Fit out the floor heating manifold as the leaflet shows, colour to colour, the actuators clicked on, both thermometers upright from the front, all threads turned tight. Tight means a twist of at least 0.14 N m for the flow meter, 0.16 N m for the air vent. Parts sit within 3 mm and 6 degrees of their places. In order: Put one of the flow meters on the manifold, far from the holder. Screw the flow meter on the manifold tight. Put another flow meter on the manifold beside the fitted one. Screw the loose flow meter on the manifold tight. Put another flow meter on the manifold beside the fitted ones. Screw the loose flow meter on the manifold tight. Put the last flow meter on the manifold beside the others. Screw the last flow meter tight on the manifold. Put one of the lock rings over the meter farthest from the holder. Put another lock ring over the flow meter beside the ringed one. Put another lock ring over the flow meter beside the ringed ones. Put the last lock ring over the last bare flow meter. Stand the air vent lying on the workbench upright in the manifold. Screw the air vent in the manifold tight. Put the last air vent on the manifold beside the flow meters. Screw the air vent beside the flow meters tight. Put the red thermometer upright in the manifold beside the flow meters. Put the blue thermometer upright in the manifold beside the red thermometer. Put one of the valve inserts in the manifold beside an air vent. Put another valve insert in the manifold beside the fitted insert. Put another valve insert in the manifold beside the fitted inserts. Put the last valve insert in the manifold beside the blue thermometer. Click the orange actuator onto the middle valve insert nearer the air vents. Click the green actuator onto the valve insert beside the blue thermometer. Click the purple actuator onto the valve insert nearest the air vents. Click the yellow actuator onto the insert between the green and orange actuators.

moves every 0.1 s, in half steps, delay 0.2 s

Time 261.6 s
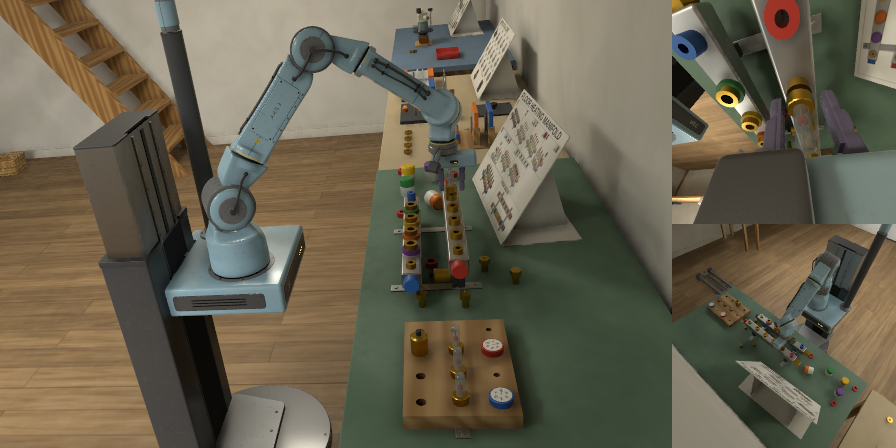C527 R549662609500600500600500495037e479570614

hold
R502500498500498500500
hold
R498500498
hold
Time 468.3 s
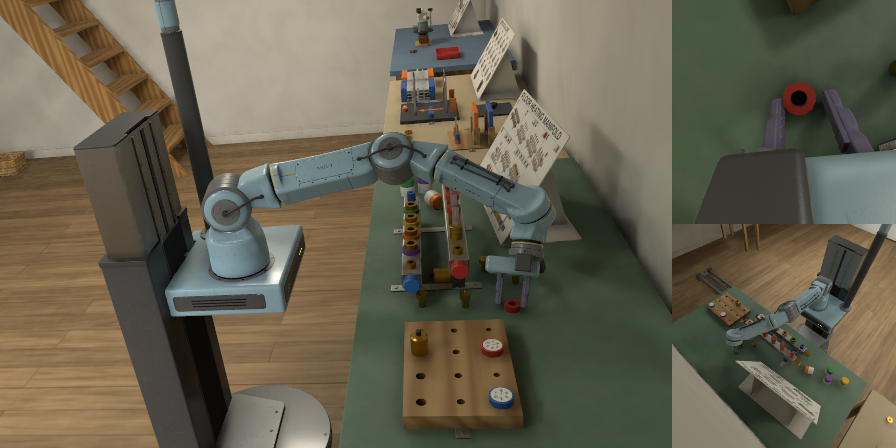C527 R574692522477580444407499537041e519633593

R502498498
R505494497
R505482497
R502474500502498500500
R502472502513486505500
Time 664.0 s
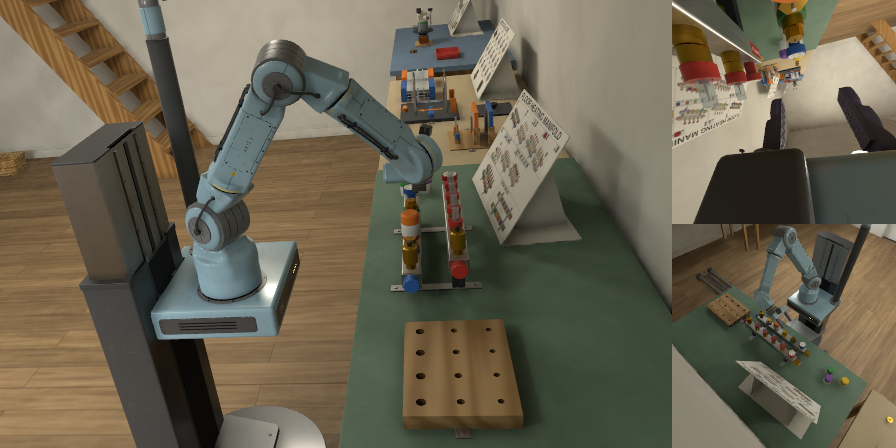C527 R533648599508557581401500510053e467567546

hold
hold
hold
hold
hold
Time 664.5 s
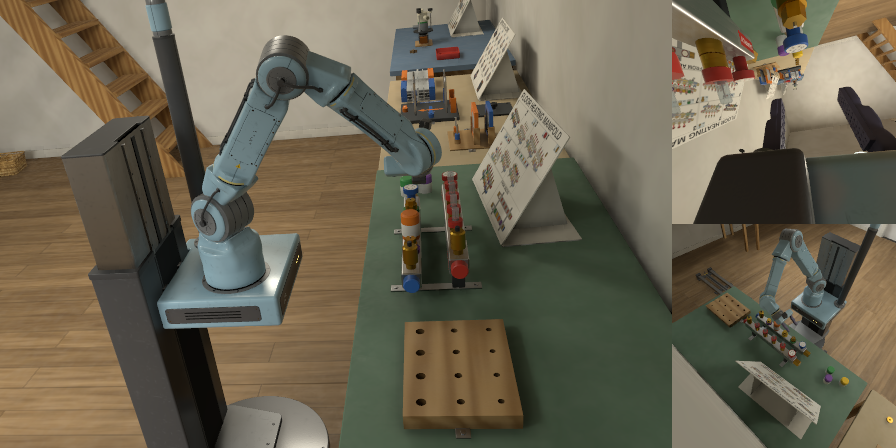C527 R534648606508557582401500510053e468567556

hold
R498506528494494491500
R496512558486484481500
R492514590476470469500
R492518609466458456500
R491518616459446449500
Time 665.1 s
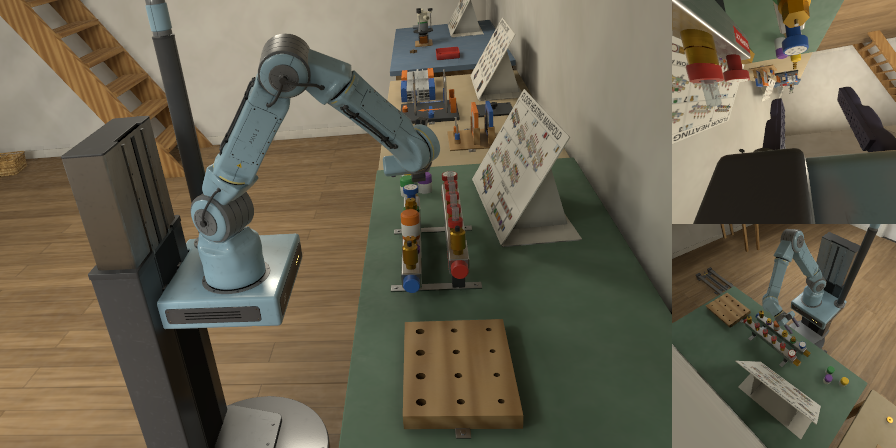C527 R533649613508561579400507504053e469566560

R490518612458438447500
R491518604457432452500
R492520598457430459500
R493522596458426463500
R490524598460422467500
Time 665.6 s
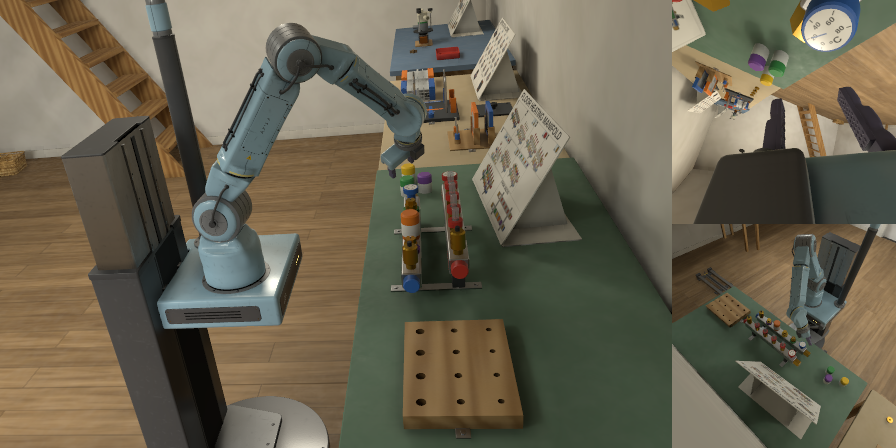C527 R531654642505583555426540446053e472565581

R491528604458418473500
R493538607457416481500
R492548609460418486500
R491564596467430493500
R492570572474446497500
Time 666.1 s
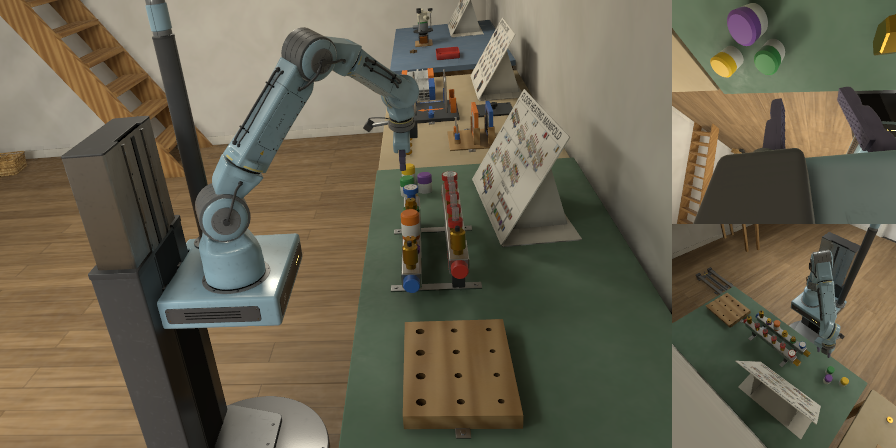C527 R530661671501598520498521402053e479573610

R497564536486470499500
R498546510494488501500
R500524498
R500508500500500500500
R500500498
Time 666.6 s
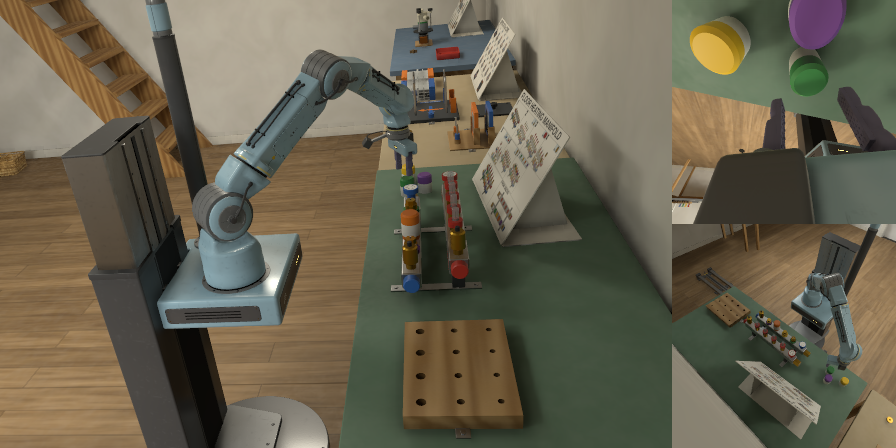C527 R528677687500600500540500408053e485589629

hold
hold
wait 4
R500500498
hold
hold
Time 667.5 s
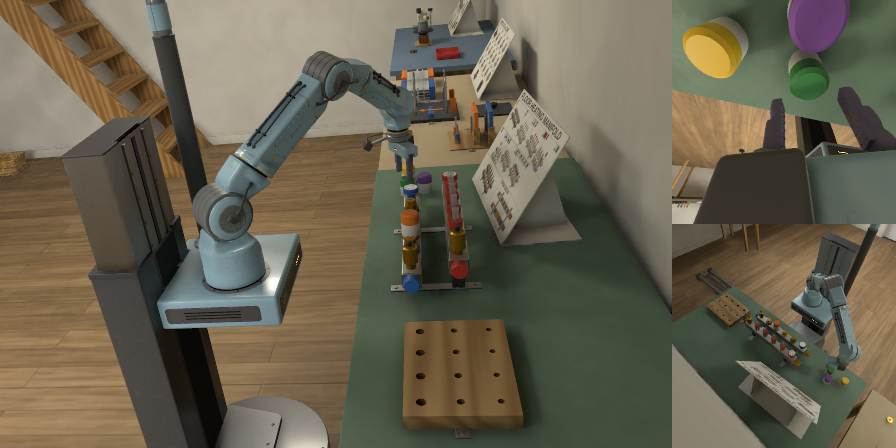C527 R528678687500600500540500408053e485590629

hold
R504502499
R511506498
R511508498
R506510499
R502520498
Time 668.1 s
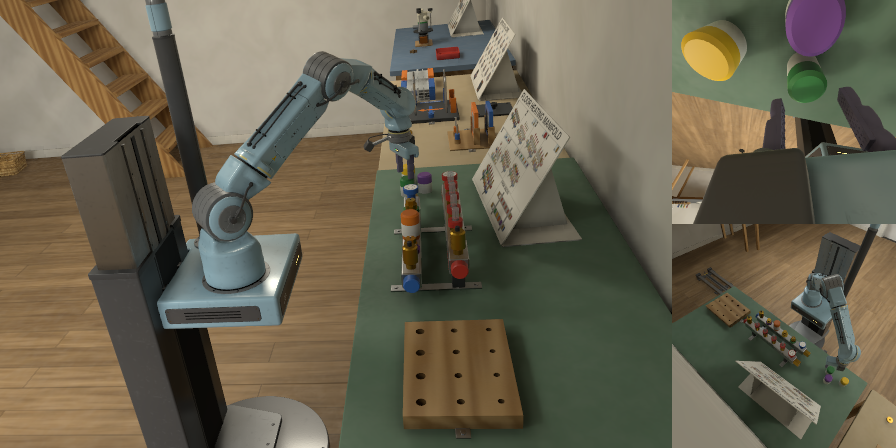C527 R529679686500600500540500408053e486590629

R500532498
R500538500
R500536502
R498532500
R498526498
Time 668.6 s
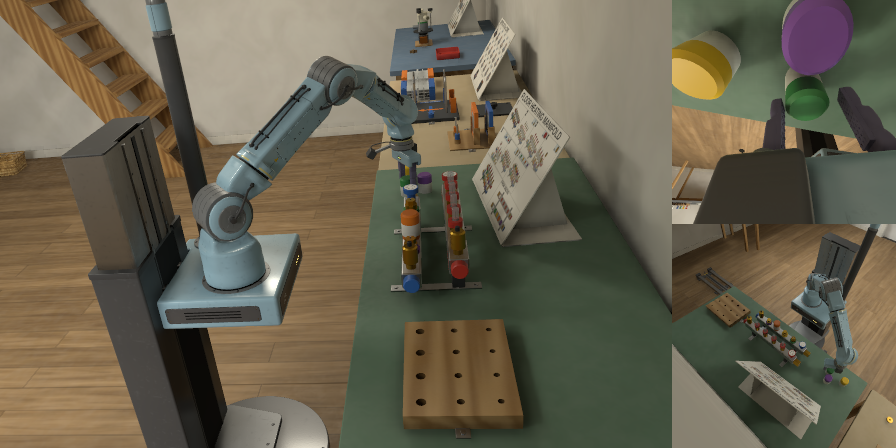C527 R530685686500600500540500408053e488593630

R501514496
R503504496500500500460
R500500498500500500460
R500500500500500500460
R500500500500500500460
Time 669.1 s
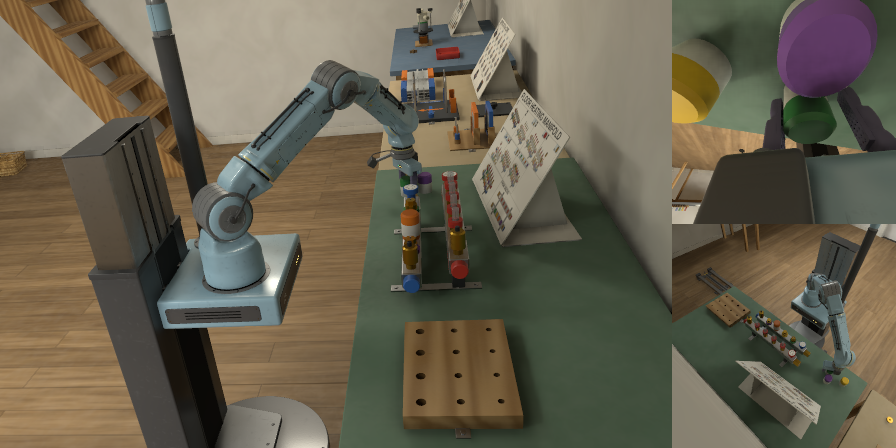C527 R531691685500600500540500408051e489596631

R500500500500500500490
R500500500500500500490
R500500500500500500490
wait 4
R500486500
R500468498
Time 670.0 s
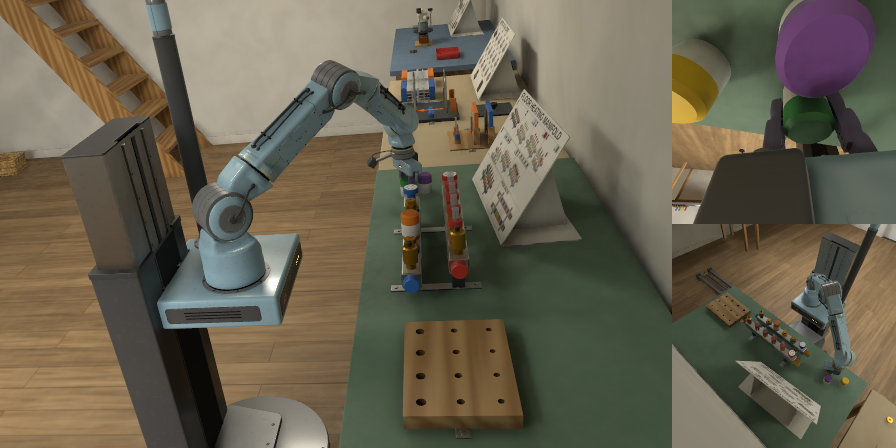C527 R531691685500600500540500408041e489596631

R500450490500502500500e492472480
R499438475500504500500e488460469
R499430445500506500500
R496424418500508500500
R497428395500512500500
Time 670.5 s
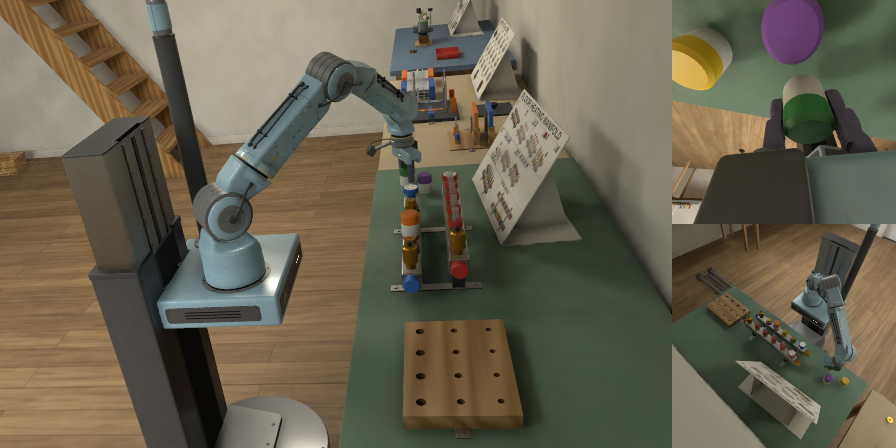C527 R530679681500600500538500408041e487590627

R497438385500514502500
R496446379500514502500
R495452374498514500500
R495460373498514500500
R497470375500514502500
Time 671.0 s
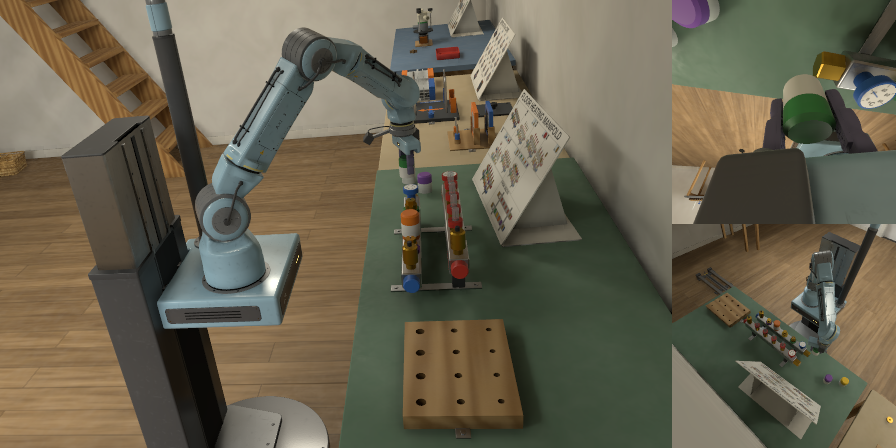C527 R529662651500600501527500404041e477571607

R496482377500512502500
R496496389500508500500
R497514426500506500500
R499528463
R500522488
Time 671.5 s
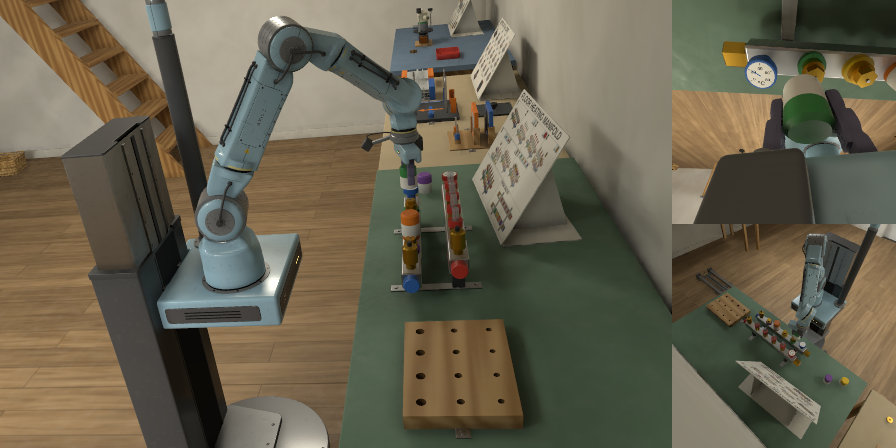C527 R527657619500600501516501401041e467561590

hold
hold
hold
hold
hold
hold
